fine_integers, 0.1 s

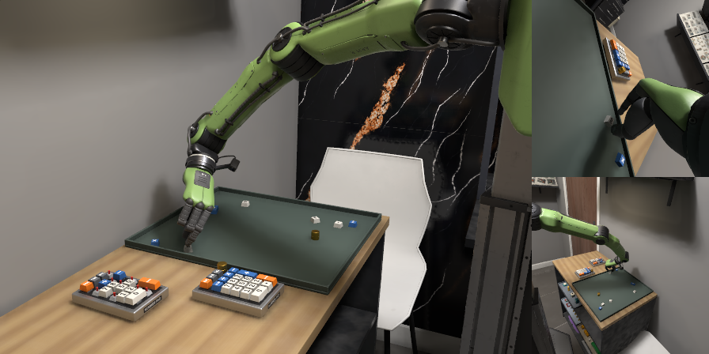R 163 -641 40, 34 -20 -92, 60 80 5, 12, tips 15 27 124, 15 66 126, 6 44 74, -10 41 66. Base. Camera 886 102 500, -76 -57 -31, -60 80 1
16257,-64077,3986,8815,25938,-1157,1235,1515,2744,12431,1502,6608,12563,645,4351,7449,-976,4063,6616,0,0,0

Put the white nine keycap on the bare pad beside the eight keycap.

16248,-64107,3858,8857,25956,-1188,1175,1526,2739,12429,1486,6608,12486,635,4353,7361,-973,4069,6562,-1,-2,2
